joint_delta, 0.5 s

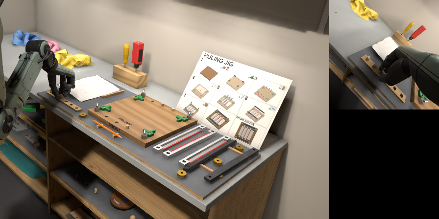R joints -33 -5 126 -13 -83 17, 466 223 804, 5 1 -100, 97 24 5, 12, tips 20 39 149, 31 69 151, 8 71 150, -13 49 79. Torso joints 577. Base. Camera -309 -937 1406, 72 55 -42, 64 -76 12

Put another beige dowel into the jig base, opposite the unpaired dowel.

R501500500501501499488t500505499i500493498m500495499r500500500
